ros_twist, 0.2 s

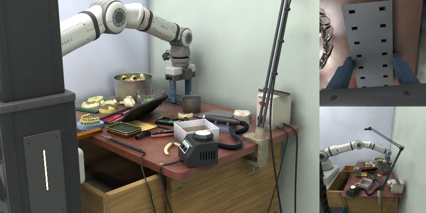R 251 -719 22, 1 0 -100, 10 -100 0, 62. Base. Camera -1098 339 469, 78 -56 -27, -58 -81 -2

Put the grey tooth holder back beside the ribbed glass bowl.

twist: {linear: {x: 0.000, y: 0.000, z: -0.006}, angular: {x: 0.00, y: 0.00, z: 0.00}}
gripper: {position: 0.051}
cmd_vel: {linear: {x: 0.000, y: 0.000}, angular: {z: 0.00}}
